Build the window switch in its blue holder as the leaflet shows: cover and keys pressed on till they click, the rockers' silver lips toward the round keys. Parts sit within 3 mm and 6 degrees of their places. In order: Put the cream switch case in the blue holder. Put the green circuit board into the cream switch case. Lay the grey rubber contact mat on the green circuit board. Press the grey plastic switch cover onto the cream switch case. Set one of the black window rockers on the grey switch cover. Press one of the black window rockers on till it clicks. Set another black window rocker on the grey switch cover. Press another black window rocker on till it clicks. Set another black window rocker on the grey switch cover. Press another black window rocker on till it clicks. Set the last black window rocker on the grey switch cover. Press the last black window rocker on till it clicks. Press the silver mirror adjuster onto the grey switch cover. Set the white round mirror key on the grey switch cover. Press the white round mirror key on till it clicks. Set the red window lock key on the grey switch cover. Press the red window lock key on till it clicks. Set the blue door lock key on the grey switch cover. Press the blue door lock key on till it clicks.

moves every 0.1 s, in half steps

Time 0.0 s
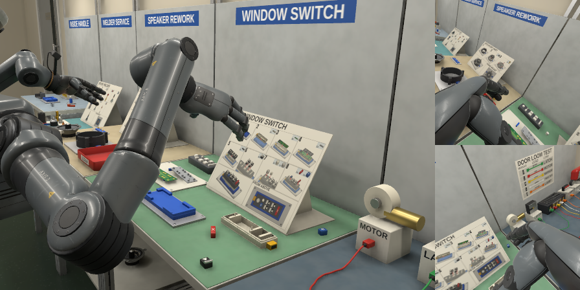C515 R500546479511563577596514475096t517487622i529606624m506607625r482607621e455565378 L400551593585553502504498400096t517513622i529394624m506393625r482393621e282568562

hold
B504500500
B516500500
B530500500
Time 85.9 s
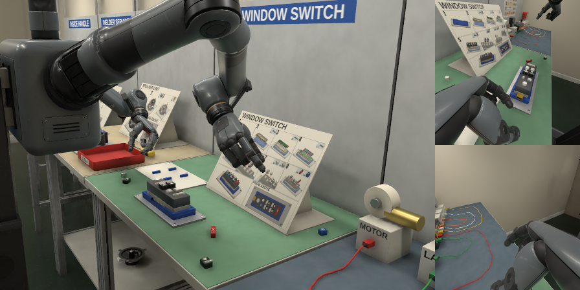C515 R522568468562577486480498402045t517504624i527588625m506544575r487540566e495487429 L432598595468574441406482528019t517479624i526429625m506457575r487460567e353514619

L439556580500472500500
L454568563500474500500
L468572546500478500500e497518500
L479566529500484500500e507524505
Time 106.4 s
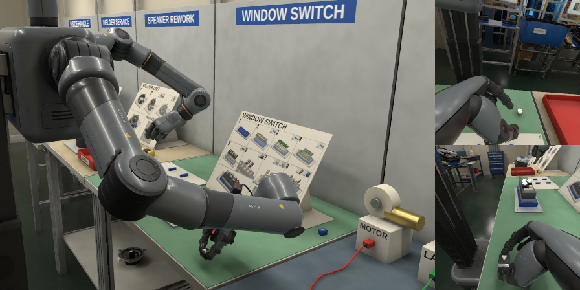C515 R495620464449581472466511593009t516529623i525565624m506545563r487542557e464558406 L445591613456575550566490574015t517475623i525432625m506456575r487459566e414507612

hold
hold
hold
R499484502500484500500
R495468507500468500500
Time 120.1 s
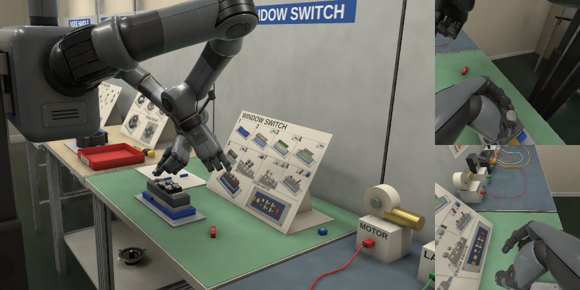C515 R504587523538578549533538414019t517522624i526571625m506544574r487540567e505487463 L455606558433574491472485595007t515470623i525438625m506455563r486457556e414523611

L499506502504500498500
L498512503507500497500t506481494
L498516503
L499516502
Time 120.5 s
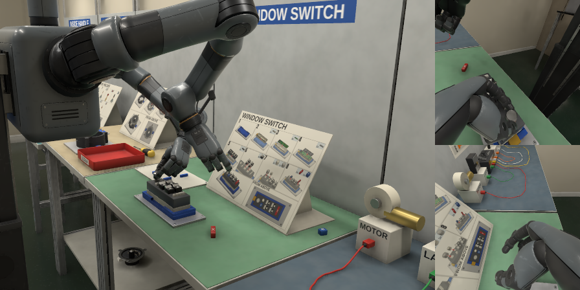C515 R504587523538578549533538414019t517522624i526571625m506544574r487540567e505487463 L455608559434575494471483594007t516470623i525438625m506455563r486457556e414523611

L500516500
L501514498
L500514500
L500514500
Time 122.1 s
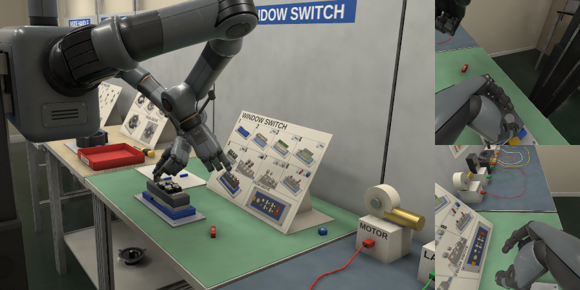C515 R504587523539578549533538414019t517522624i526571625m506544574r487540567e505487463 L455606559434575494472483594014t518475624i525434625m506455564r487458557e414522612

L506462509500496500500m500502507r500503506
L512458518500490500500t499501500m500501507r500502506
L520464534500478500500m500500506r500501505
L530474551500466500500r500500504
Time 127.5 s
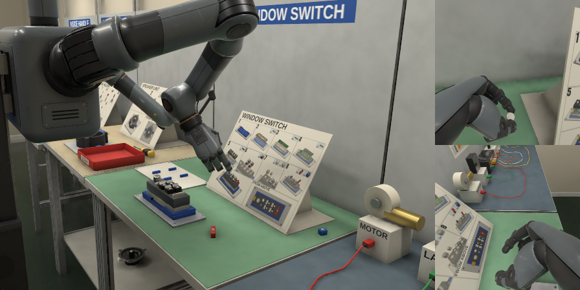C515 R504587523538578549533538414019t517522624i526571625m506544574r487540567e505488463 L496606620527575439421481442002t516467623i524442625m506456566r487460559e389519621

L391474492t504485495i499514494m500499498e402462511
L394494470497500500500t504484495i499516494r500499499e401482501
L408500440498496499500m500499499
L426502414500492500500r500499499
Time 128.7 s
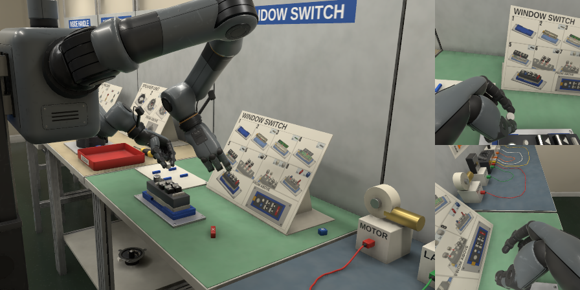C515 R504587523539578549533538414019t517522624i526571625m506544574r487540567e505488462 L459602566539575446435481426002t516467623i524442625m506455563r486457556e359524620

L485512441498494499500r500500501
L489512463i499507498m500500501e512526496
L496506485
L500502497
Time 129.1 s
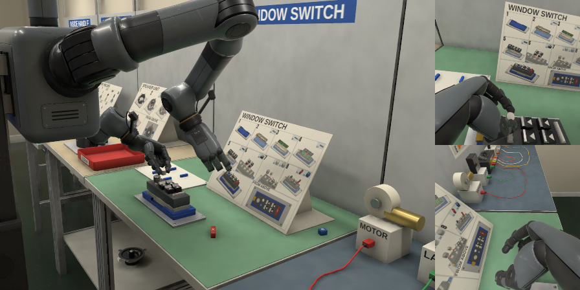C515 R504587523539578549533538414019t517522624i526571625m506544574r487540567e505488463 L457604558541574447437481425003t517468623i525441625m506455564r486457557e362530620

hold
hold
L505514496
L509526494
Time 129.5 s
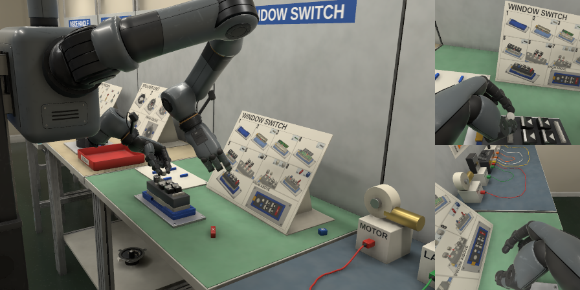C515 R504587523538578549533538414019t517522624i526571625m506544574r487540567e505488463 L458605557541574447437481425003t517468623i525441625m506455564r486457557e362531620

L505526496
L503518500
L500512500
L498508499
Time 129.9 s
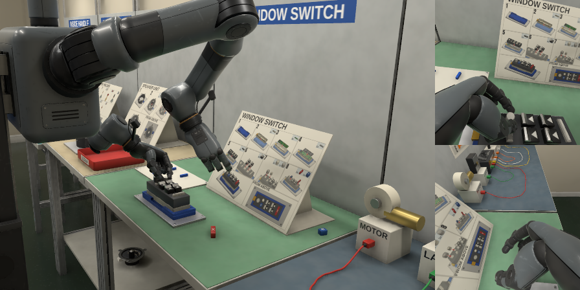C515 R504587523538578549533538414019t517522624i526571625m506544574r487540567e505488463 L459610557541574447437481425003t517468623i525441625m506455564r486457557e363535619

hold
hold
hold
Lt501496499i500504499
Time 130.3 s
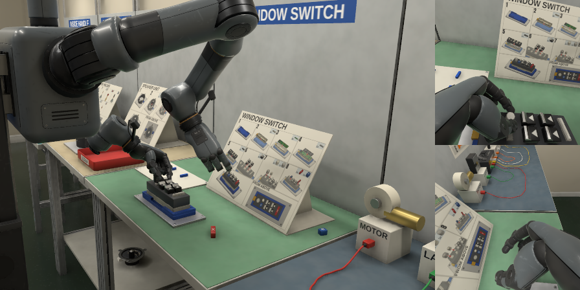C515 R504587523538578549533538414019t517522624i526571625m506544574r487540567e505488463 L458610557541574447437481425003t517468623i525441625m506455564r486457557e363535619

Lt499500500i500501500
Lt500501500i500499500
Lt500502500i500499500
Lt500502500i500498500
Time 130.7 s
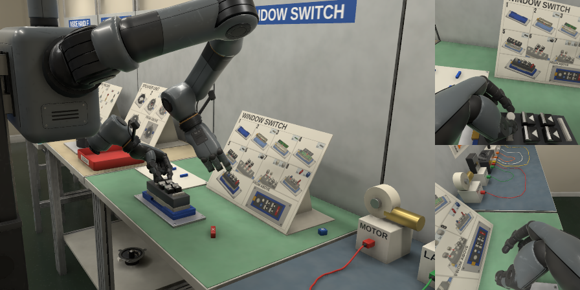C515 R504587523538578549533538414019t517522624i526571625m506544574r487540567e505488463 L458610557541574447437481425005t517469624i525440626m506455564r486457557e363535619

L500500500t500503500i500497500
Lt500506500i501494499m500501504r500501503
Lt499506500i500496499m500501507r500502506
Lt499506500m500501507r500502507
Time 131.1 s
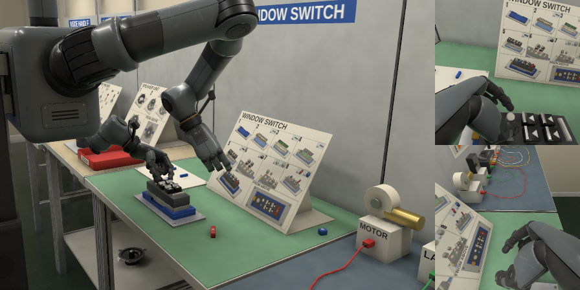C515 R504587523538578549533538414019t517522624i526571625m506544574r487540567e505488463 L458610557541574447437481425012t517474623i525435625m506456568r487458560e363535619

Lt499502500m500500506r500501505
L500498500t500499500m500500504r500500504
L500496500t500497500
L500490500
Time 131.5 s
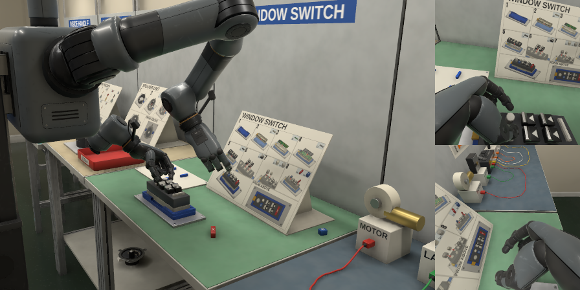C515 R504587523538578549533538414019t517522624i526571625m506544574r487540567e505488463 L458610557541574447437481425013t517475623i525434625m506456574r487459566e363535619

L500484500m500500501
L490482493
L475484487498498503500
L473494486e489490502
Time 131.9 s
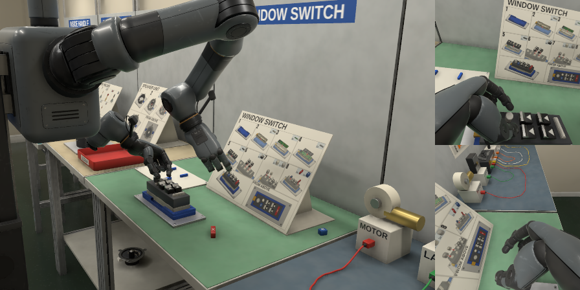C515 R504587523538578549533538414019t517522624i526571625m506544574r487540567e505488463 L456607556540574447437480425011t517473623i525434625m506456575r487459566e361533619

L484508491499500502500
L497516498
L500518500
L500518500i500498501
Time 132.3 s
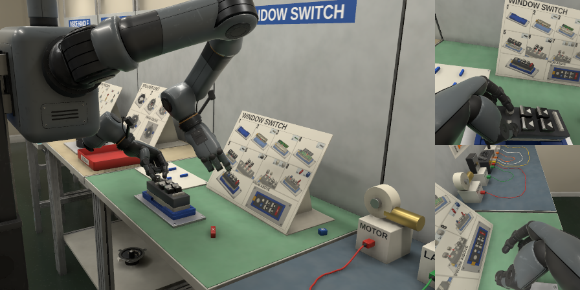C515 R504587523539578549533538414019t517522624i526571625m506544574r487540567e505488463 L454608555541574446437480425010t517473623i525437624m506456575r487459566e361533619

L497518500
Li500496502
Li500495502
hold
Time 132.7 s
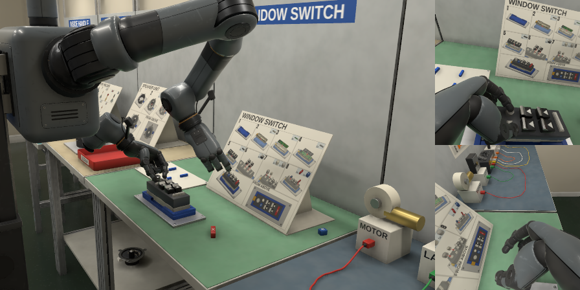C515 R503587523539578549533538414019t517522624i526571625m506544574r487540567e505488463 L454608555541574447437481425010t517473623i525437624m506456575r487459566e361534619

Li501494502
L500516500i501493502
hold
L500518503i501492502
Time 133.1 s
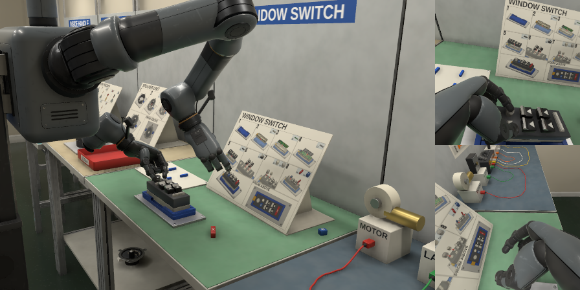C515 R503587523539578549533538414019t517522624i526571625m506544574r487540567e505488463 L454608555541574447437481425010t517473623i525437624m506456575r487459566e361534619

hold
Li501491502
Li501490502
hold
Li501489503
hold
R503502502e501496506 Li501488503e508500499
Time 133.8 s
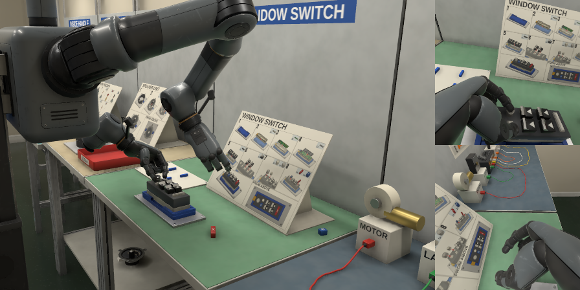C515 R503586523539578549533538414019t517522624i526571625m506544574r487540567e505488463 L454608555541574446437481425010t517473623i525437625m506456575r487459566e360533619

Re505492511 L502520501e511496495
Re505488513 Li501487502e511496495
Re502488514 L502520501e509496494
Re503490510 L502518501i501486502e508498496
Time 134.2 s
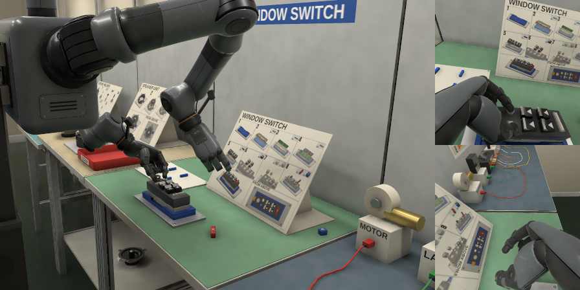C515 R503586523539578549533538414019t517522624i526571625m506544574r487540567e506485465 L454608555541574446437481425010t517473623i525437625m506456575r487459566e361531618

R503500500 Li501486502e508500496
Li501485502
hold
R503502502
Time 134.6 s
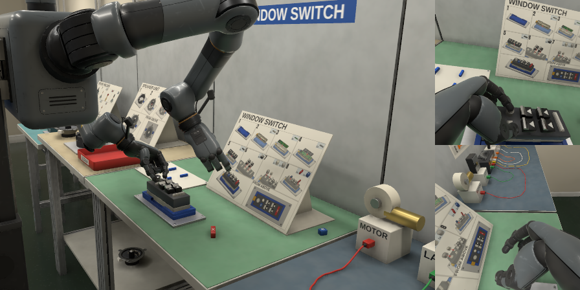C515 R503586523539578549534538414019t517522624i526571625m506544574r487540567e506484466 L454608555541574446437481425011t517473623i525436624m506456575r487459566e362530617

Li501485503
Li501484503
L500514503
L500506503
L502496504e494500498
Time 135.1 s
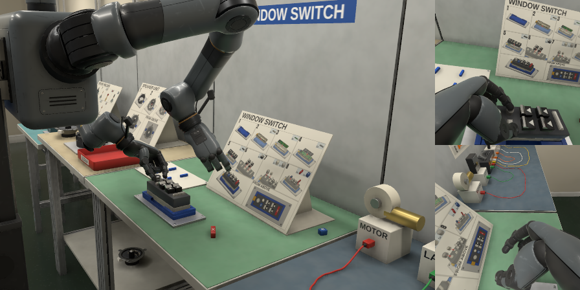C515 R503586523539578549534538414019t517522624i526571625m506544574r487540567e506485466 L454607555541574446437480425012t517473623i525433626m506456575r487459566e361530618

L504490505e490500498
L500478503i501493500e490492500
L500452500i499507499
L498438499i499512498
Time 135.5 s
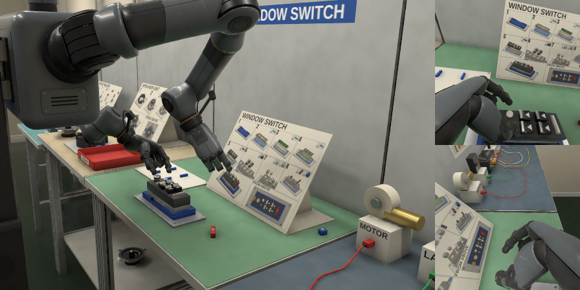C515 R504587523538578549533538414019t517522624i526571625m506544574r487540567e506484466 L454601555540574446437479425018t517473623i526422627m506456575r487459566e359528618

L498436499i499512498
L501448498
L501472498
L500492500
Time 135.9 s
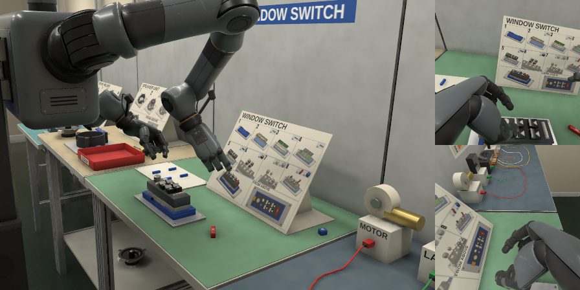C515 R504587523539578549533538414019t517522624i526571625m506544574r487540567e506484466 L454591555540575446438479425012t517473623i525434625m506456575r487459566e358522619

hold
hold
R500498500 L500498500
R500488500e500488500 L500488500e503484502
R500472500e501472498 L500472500e503468502
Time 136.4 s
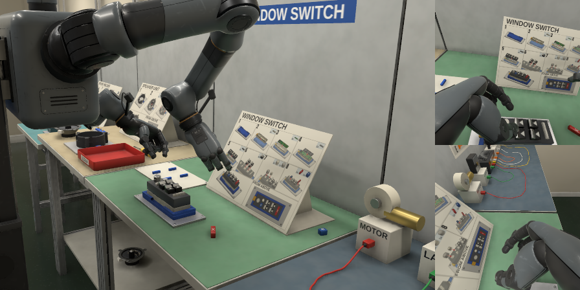C515 R504585523538578549533538414019t517522624i526571625m506544574r487540567e506483466 L454589555540574446438479425012t517473623i525434625m506456575r487459566e358520619

R500458500e500458497 L500458500e500458500
R498450499e499454494 L498450499e503450502
R498450499e500454497 L498452499e503450502
R500458500e500456500 L501458498e498462499
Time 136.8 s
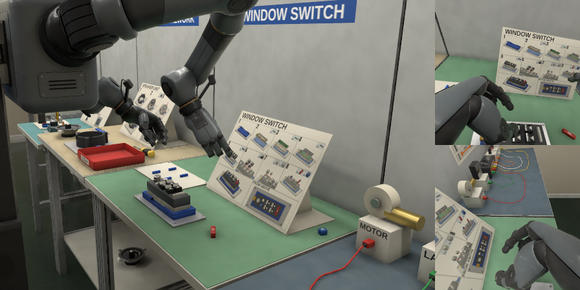C515 R504575523539578549533538414019t517522624i526571625m506544574r487540567e506474465 L454579555540574446438479425012t517473623i525434625m506456575r487459566e358509620

R500470500e501464506 L500470500e498470499
R500484500e501478506 L500484500e501480498
hold
hold
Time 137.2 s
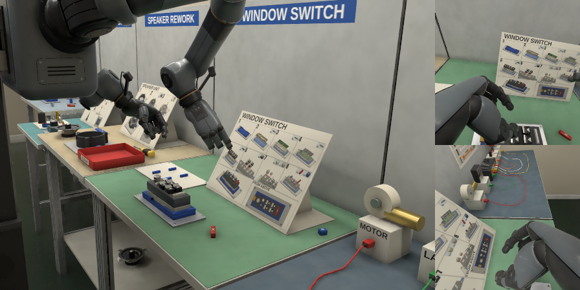C515 R504571523538578549534538414019t517522624i526571625m506544574r487540567e506469466 L454575555540574446437479425012t517473623i525434625m506456575r487459566e358505619

hold
hold
R482500477496506499500t499498500i500502500 L499504522502496497500
R465504453491512499500t500492500i501508500 L502510546505492493500
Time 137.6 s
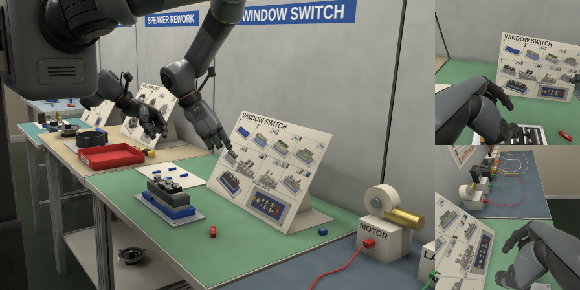C515 R502571521539579547532537413019t517522624i526571625m506544574r487540567e506469466 L454575557541574447438480424012t517473623i525434625m506456575r487459566e357505619

R450516436487518498500t500488500i501511500 L507510566506488492500
R445532432483524500500i501509500 L514506578507484490500
R455566446480526501500 L519510584508482489500
R469600464480528501500 L522520584511482488500e485512494
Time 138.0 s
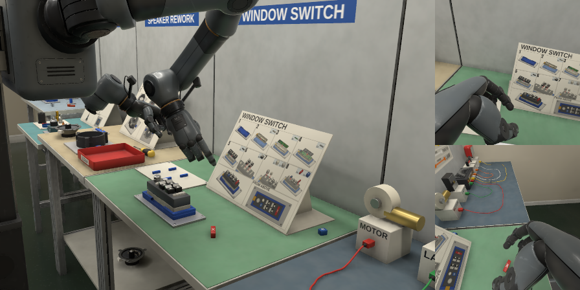C515 R492579507546583531517526405035t517511624i527582625m506544574r487540567e507477472 L457577573552574456446489417012t517473623i525434625m506456575r487459566e353503618

R482618480479528502500 L520532573510484490500e485536487
R490616490480526503500 L516540558509486491500e485552482
R493606495484524506500 L510540541507488493500e485556480
R495592497487520505500 L506536526506490495500e489552480
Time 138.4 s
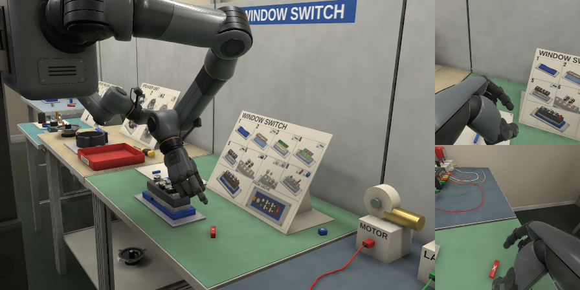C515 R489604504549587508497511401036t517510624i527582625m506544574r487540567e505500482 L461585587560573467454498411012t517473623i525434625m506456575r487459566e349512615

R497576498490514503500 L502522511505494496500
R497560498493510503500
R498532499
R500510500
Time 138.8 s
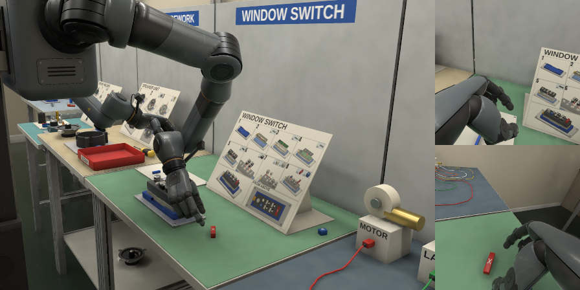C515 R488617503547588499489505401036t517510624i527582625m506544574r487540567e501511485 L461588589562572470457500410012t517473623i525434625m506456575r487459566e349516613

hold
hold
R516508494t500502500
R532518489500502500500i500499500
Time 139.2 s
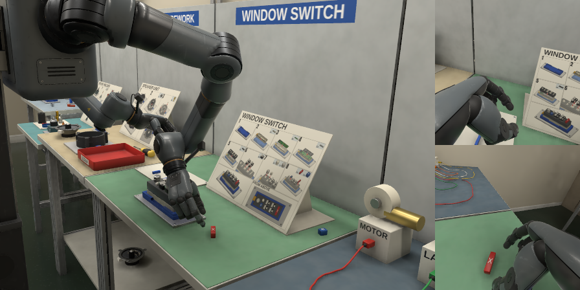C515 R490618503547588500489506401036t517510624i527582625m506544574r487540567e501511484 L461588589562572470457500410012t517473623i525434625m506456575r487459566e349516614

R536526486500504500500
R529530491
R516528494501502498500i500499500
R504522498
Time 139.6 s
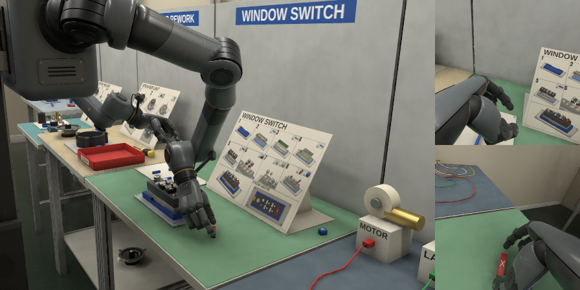C515 R496623501547588499487505401034t517512624i527581625m506544574r487540567e500514483 L461588589562572470457500410012t517473623i525434625m506456575r487459566e349516614

R500512500
hold
hold
hold
